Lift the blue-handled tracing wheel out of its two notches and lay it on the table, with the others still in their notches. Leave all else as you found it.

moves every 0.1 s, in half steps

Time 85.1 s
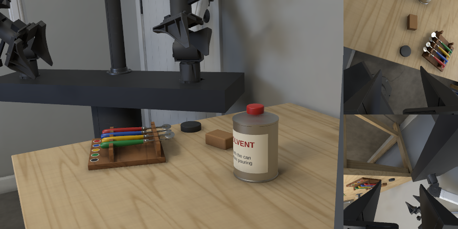C517 R409550550576564486542469585075 L514540520502590457432469433075

L500500500500500500494
L491502489501496506500
L474504472505492513489
L458508456508486520500
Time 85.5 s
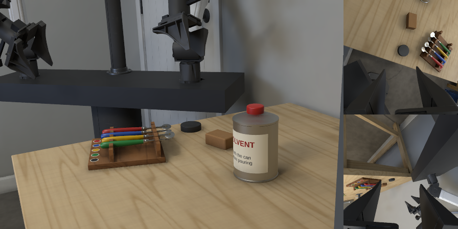C517 R409550550576564486542469585075 L511541517499591459436468430060

L448510446510482527491
L444512443512478528500
L441512441514476529491
L442516440515476528500
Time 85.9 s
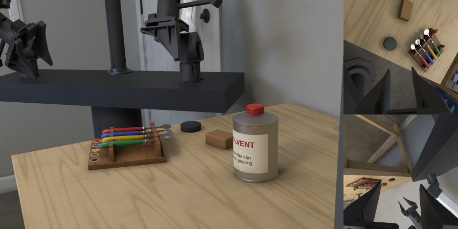C517 R409550550576564486542469585075 L501543506487593466453464419042

L447516436516476526491
L447514436516476526500
L446512437518476527491
L445512439519476526500
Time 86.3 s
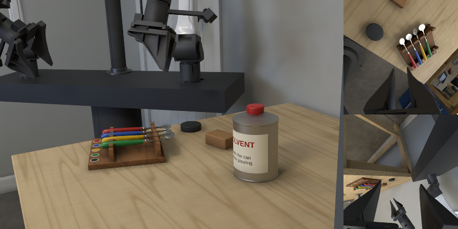C517 R409550550576564486542469585075 L491546495476593474473468409024

L444512438520476524500
L444516438523476523500
L445522439523476523500
L446532445523478523500
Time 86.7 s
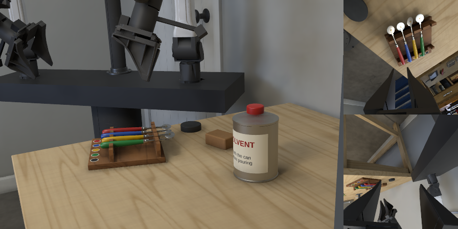C517 R409550550576564486542469585075 L481549484465592483491479403024

L452540446521478522500
L457546450522478521500
L462550456523478519500
L469548464520482514500
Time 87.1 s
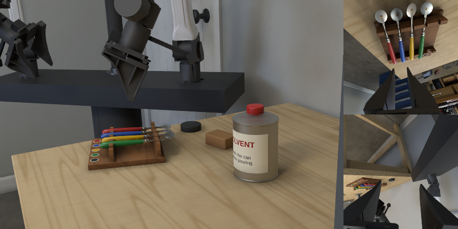C517 R409550550576564486542469585075 L473558476455589491507493400024

L476544471516486512500
L483532478
L492518487504496505500
hold
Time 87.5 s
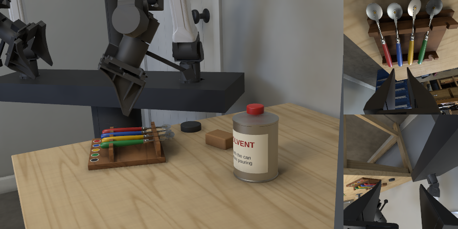C517 R409550550576564486542469585075 L471563473452587494512499401024

hold
L498504496502498501500
L498516496504502501500
L498528499510504500500
L497536500513506499500
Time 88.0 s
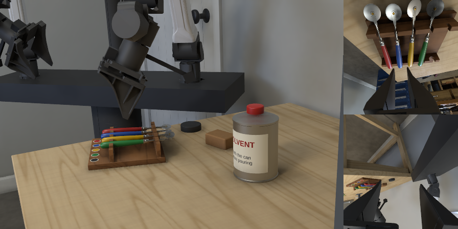C517 R409550550576564486542469585075 L470565472452588497510502401024

L497540498510504500500
L501542498506502499500
L503540502
L502534501
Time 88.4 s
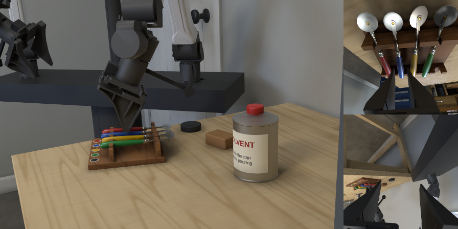C517 R409550550576564486542469585075 L470572473452588502509507401024

L500530503
L502522501
L504512501503500500500
L504506501
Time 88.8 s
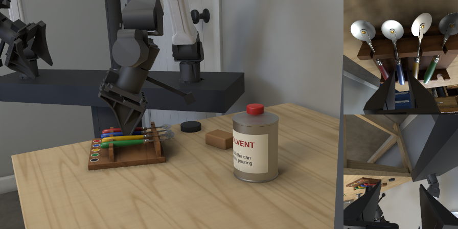C517 R409550550576564486542469585075 L470576473452588502509507401024

L499504502502500501476
L500504500
hold
hold
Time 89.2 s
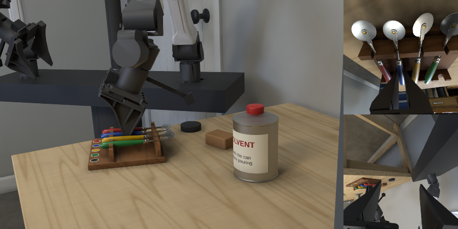C517 R409550550576564486542469585075 L470576473452588502508507401011

L500502500
L500486497500500500500
L501468496497500500500
L503450495
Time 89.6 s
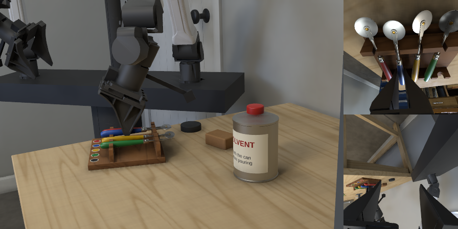C517 R409550550576564486542469585075 L470573473452588502508507401011

L505438496
L499438494
L500446493
L502466494
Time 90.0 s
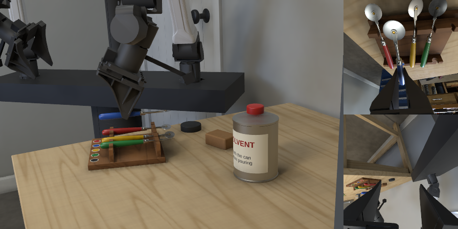C517 R409550550576564486542469585075 L470564472452588502508507401011

L500482497
hold
hold
L521488471498484499500
L537484445500470500500
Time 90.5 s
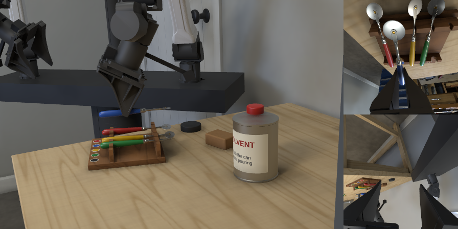C517 R409550550576564486542469585075 L470563472452588502509507401011

L551484418500460500500
L558492408500458500500
L564502403500458500500
L568508401500458500500
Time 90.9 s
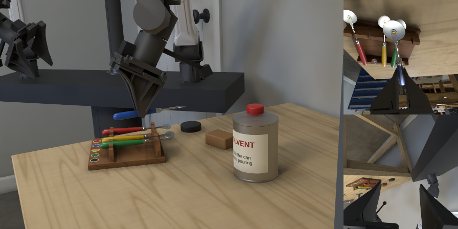C517 R409550550576564486542469585075 L481560455453588487537506407011

L568514401500458500500
L564520406500456500500
L553550425499456502500
L536578449499458502500
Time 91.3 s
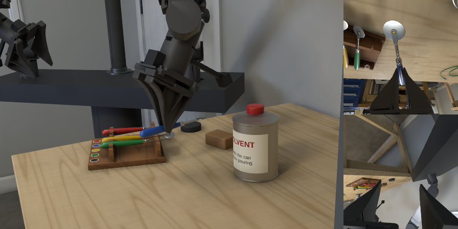C517 R409550550576564486542469585075 L492563439458587476558506419011

L517588476500462500500
L505576489500470500500
L504564498500480500500
L502558504
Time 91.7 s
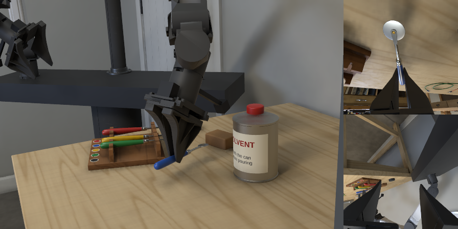C517 R409550550576564486542469585075 L495577434464587465575505435011

L501548506504498501500
L500536507
hold
hold
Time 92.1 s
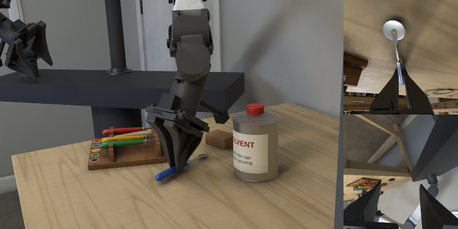C517 R409550550576564486542469585075 L495581434464587465576505435011

L498518506
hold
L500518507504500501525
hold
L500520503502500497500
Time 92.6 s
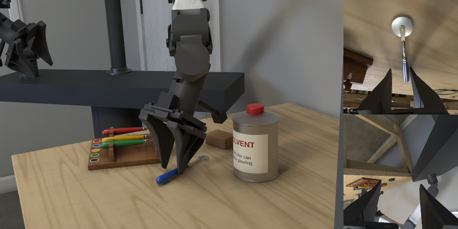C517 R409550550576564486542469585075 L494581435462586467576508435036

hold
L512516496499498494508
L515492493497498493500
L519466491496500492518
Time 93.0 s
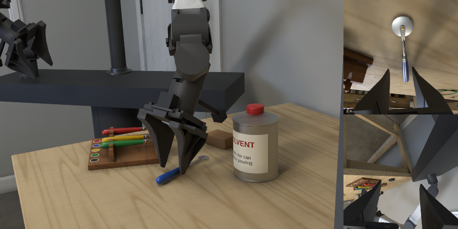C517 R409550550576564486542469585075 L494580435463586467576508435055

L524436505
L533412519498500496513
L539400525
L539406528
